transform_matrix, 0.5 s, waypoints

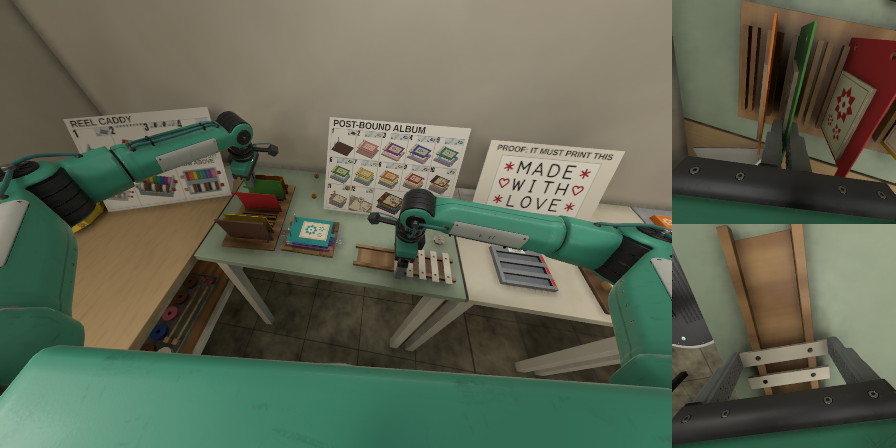R 483 -155 824, 1 -1 -100, 99 -13 1, 100. L 713 328 891, 15 11 -98, -99 4 -15, 6. Camera 132 5 1390, 64 4 -77, 6 -100 0
right matrix: 0.127 0.992 0.008 0.483 0.992 -0.127 -0.007 -0.155 -0.006 0.008 -1.000 0.824; gripper: 0.100
left matrix: -0.027 -0.988 0.153 0.713 -0.993 0.044 0.108 0.328 -0.114 -0.149 -0.982 0.891; gripper: 0.006

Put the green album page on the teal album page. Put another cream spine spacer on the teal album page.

right matrix: 0.127 0.992 0.008 0.485 0.992 -0.127 -0.007 -0.145 -0.006 0.009 -1.000 0.849; gripper: 0.094
left matrix: -0.027 -0.988 0.155 0.709 -0.993 0.044 0.109 0.327 -0.114 -0.151 -0.982 0.922; gripper: 0.000
